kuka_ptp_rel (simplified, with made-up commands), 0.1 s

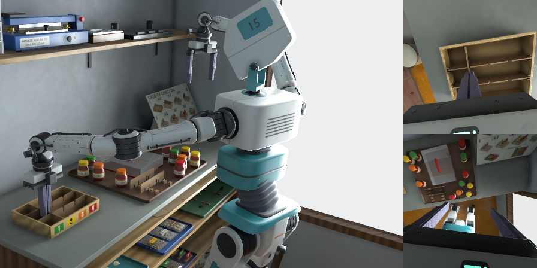R joints 147 8 -122 66 -32 99 -134, 435 -64 1278, 0 0 -100, 0 -100 0, 128. L joints 62 80 -69 52 90 -82 -11, 366 704 890, 0 0 -100, 31 -95 0, 2. Torso joints 392. Base. Camera -920 1262 1679, 67 -67 -33, -69 -72 8

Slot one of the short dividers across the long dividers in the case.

L: PTP_REL {A1 0.00, A2 0.03, A3 0.00, A4 0.06, A5 0.00, A6 0.00, A7 0.03}
L: GRIP(15.9)
